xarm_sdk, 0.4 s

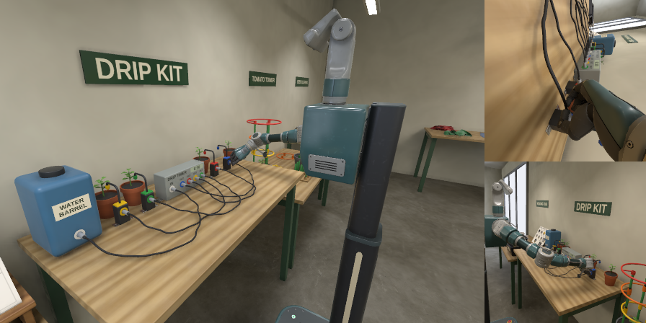R 662 -364 41, 67 5 -74, -8 100 -1, 0, tips 18 36 104, 19 58 106, 7 43 73, -10 40 65, -21 39 59. Base. Camera -80 774 513, 48 -82 -31, -86 -52 2
arm.set_servo_cartesian([662.4, -364.5, 41.4, -179.5, 42.2, -175.0])
arm.set_gripper_position(0)
arm.move_thumb(18.0, 36.3, 104.5)
arm.move_index(18.9, 57.8, 105.6)
arm.move_middle(6.6, 43.2, 73.1)
arm.move_ring(-10.0, 40.4, 64.9)
arm.move_little(-21.2, 39.0, 58.6)
base.move(0.0, 0.0, 0.0)

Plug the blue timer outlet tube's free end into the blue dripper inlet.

arm.set_servo_cartesian([666.7, -364.6, 41.8, -179.5, 42.2, -175.0])
arm.move_thumb(18.8, 46.1, 100.4)
arm.move_index(20.3, 47.9, 101.6)
arm.move_middle(6.4, 43.2, 70.2)
arm.move_ring(-10.0, 40.3, 62.2)
arm.move_little(-20.6, 40.0, 56.1)
base.move(-0.1, 0.0, 0.0)
